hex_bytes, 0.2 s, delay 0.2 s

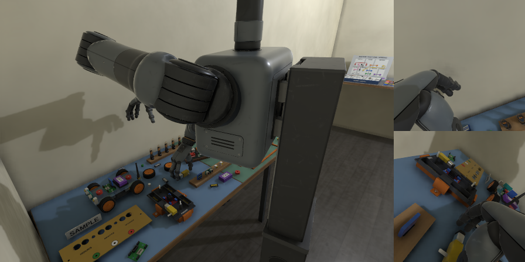R -86 608 843, 1 100 0, -68 1 -73, 77, tips 17 0 124, 28 93 125, 6 94 124, -13 40 67. L -268 366 948, 0 100 0, 86 0 -51, 96, tips 17 13 122, 29 -106 123, 6 -107 125, -18 -107 121. Base. Camera 632, -1 42 91, 100 4 0

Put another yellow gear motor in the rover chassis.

8008008008008008005487FF86C8017F479C801800791800800800800800800800800800800000800800800800800800800800800800800800800800800
